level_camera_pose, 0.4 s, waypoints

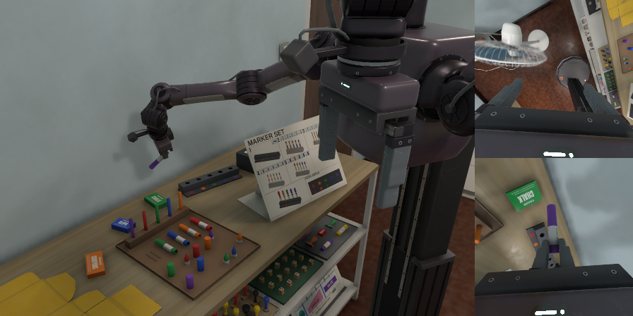R -273 640 1340, -2 86 52, -46 -47 76, 17. L 135 230 428, 0 100 0, -34 0 94, 110. Base. Camera 1647, -1 44 90, 100 1 0
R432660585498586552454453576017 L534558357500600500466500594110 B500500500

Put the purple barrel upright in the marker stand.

R449665608506577563421465550000
